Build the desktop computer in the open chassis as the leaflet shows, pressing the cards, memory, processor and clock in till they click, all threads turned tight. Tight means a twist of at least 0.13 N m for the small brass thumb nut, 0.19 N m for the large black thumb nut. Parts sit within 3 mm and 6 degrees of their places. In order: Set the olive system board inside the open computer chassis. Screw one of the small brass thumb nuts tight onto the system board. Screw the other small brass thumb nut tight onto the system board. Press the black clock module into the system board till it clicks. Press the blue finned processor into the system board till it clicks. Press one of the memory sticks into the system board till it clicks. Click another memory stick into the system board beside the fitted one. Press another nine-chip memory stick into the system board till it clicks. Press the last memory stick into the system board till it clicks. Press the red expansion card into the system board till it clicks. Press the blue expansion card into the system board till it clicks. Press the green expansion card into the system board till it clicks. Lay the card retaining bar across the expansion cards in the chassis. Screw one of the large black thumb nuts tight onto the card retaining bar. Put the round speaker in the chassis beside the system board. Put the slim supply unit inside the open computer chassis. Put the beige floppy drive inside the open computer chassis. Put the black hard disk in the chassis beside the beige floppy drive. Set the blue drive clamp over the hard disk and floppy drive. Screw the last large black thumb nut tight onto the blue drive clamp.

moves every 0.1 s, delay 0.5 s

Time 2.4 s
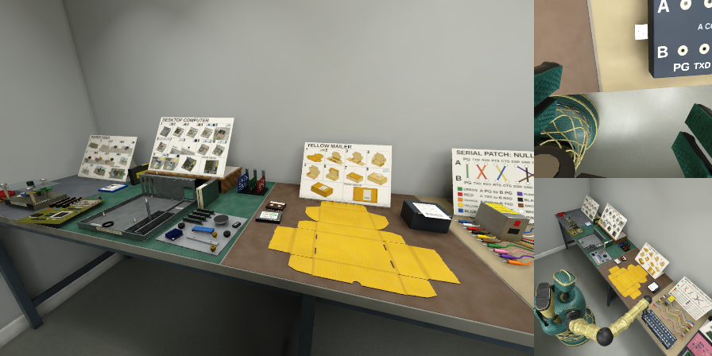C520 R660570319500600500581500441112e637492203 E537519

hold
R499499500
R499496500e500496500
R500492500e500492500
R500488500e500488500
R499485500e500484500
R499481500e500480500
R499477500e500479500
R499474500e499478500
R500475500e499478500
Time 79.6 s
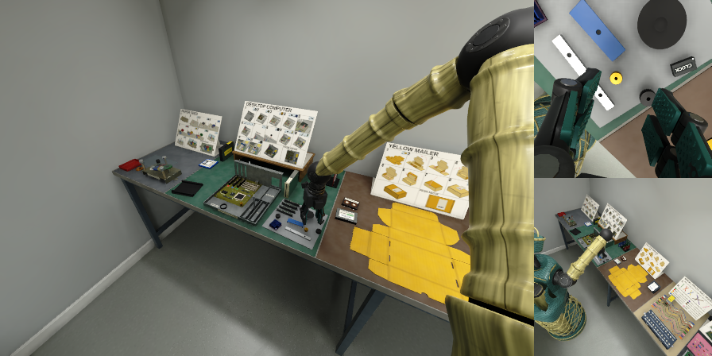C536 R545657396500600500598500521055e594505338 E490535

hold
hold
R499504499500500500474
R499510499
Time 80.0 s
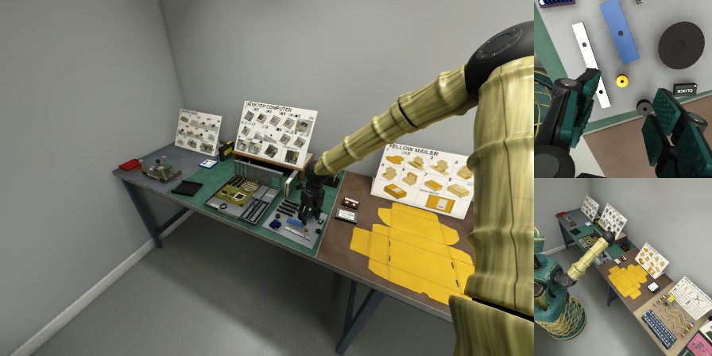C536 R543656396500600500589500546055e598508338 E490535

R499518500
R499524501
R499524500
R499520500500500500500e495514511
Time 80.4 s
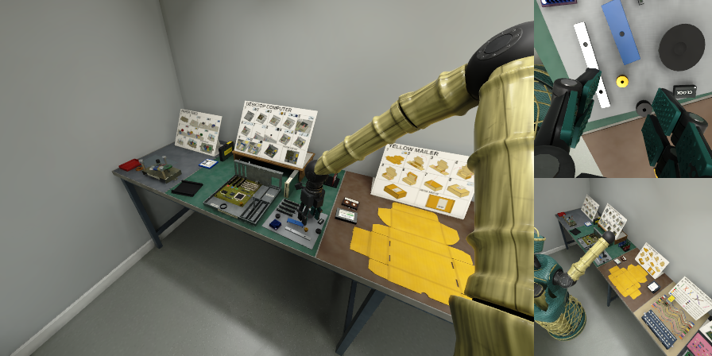C536 R543656396500600500588500547055e598508338 E490535

R500516500
R500514500
R499512499
R499509500
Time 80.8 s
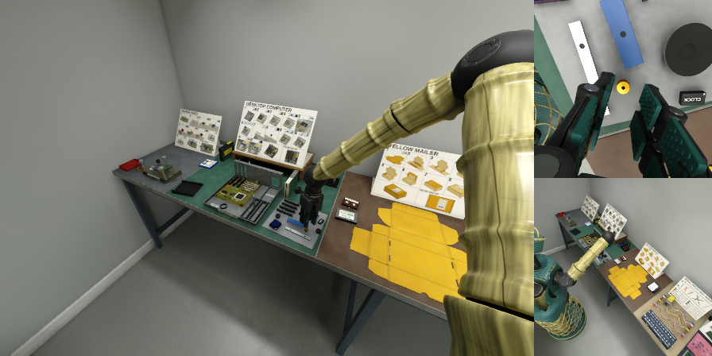C536 R542663396500600500588500547029e595511342 E490535

hold
R500501499
R500500499500500500482
hold
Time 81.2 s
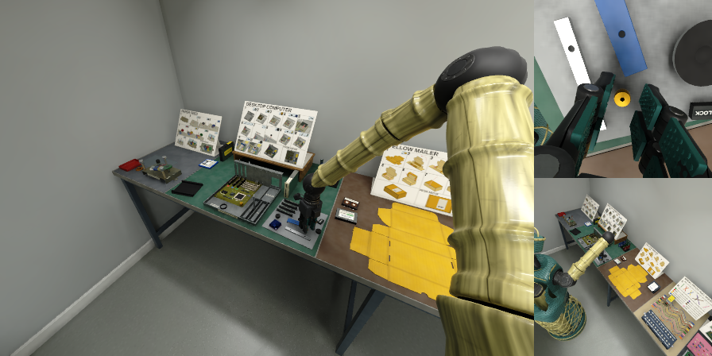C536 R542671396500600500588500547029e593516346 E490535

hold
hold
hold
R499499500500500500496
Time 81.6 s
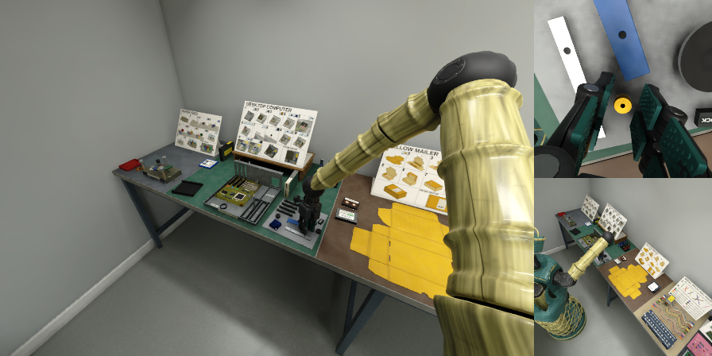C536 R542674396500600500588500547029e592518347 E490535

hold
R500500500
R500500500
R500499500
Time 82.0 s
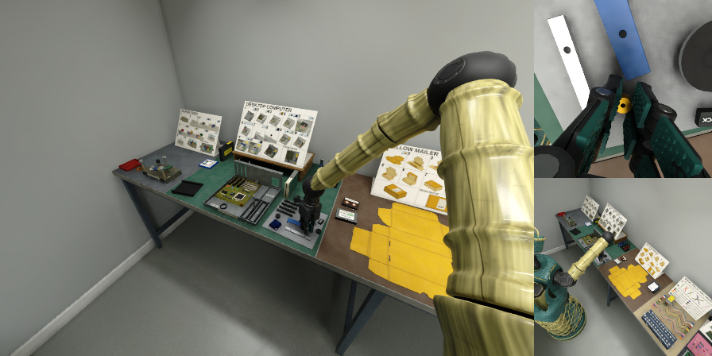C536 R542674396500600500588500547014e592518347 E490535

R500495500
R500489499
R499479499
R499471499500498500490e510485487
R499467494500491499500e516484483
R500469488500482499500
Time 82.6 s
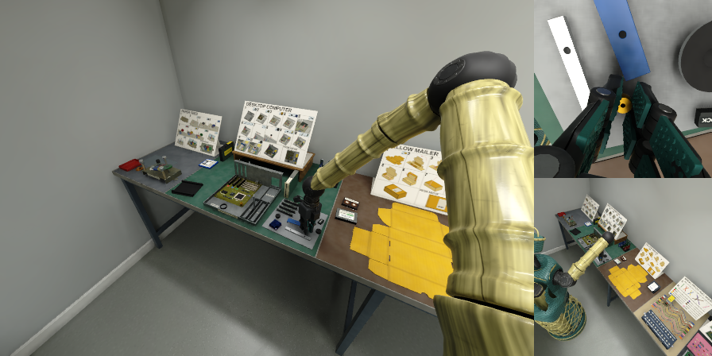C536 R542674396500600500588500547013e592518347 E490535

R500480483500472500500
R499491480500466500500
R498496478500464500500e521504492
R498497477499463500500e522506492
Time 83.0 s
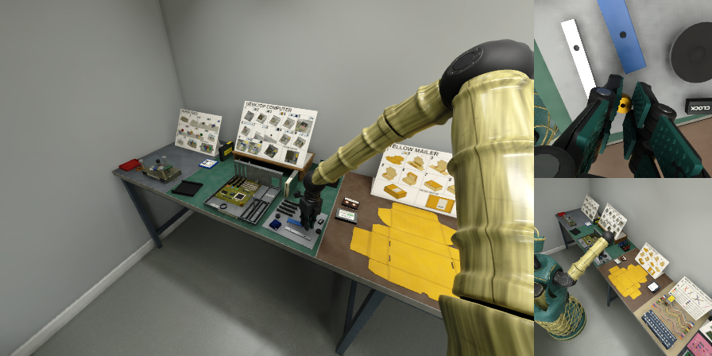C536 R542666396500600500588500548013e595513343 E490535

R499497477499463500500e521506492
R499496477500464500500e519505491
R499496477500464500500e518504491
R499496478500464500500e517505492
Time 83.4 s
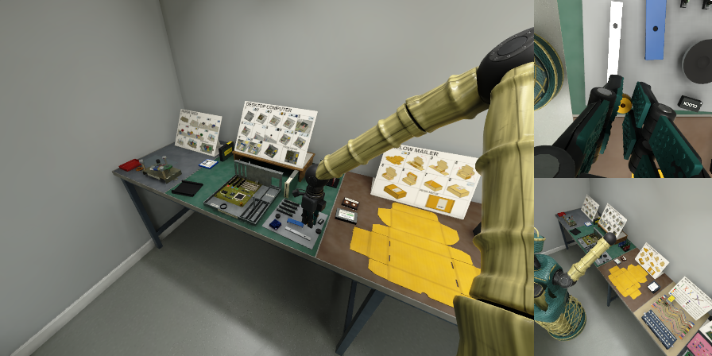C536 R542656389500600501563500577013e603509337 E490535

R498496479500465500500e515504493
R499497480500468499500e513504493
R499498483499473499500
R499498487499479500500
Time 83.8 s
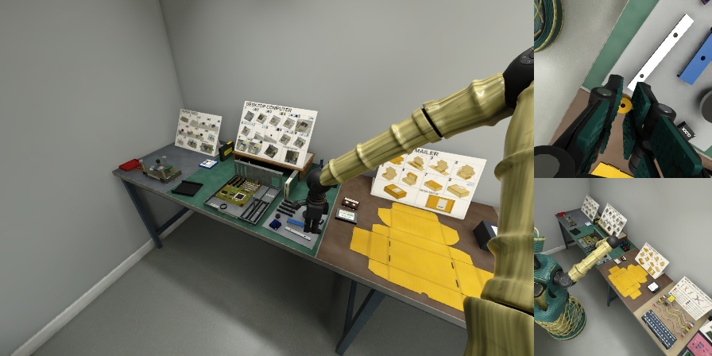C536 R542655379500600500512500599013e612511333 E490535

R499498492500486500500
R499498494500491500500
hold
hold
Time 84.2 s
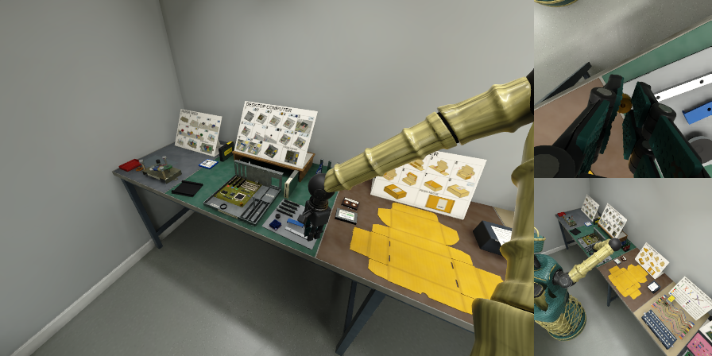C536 R542653370500600501461499592013e619512330 E490535

R500500500500500500500
hold
hold
B508500501
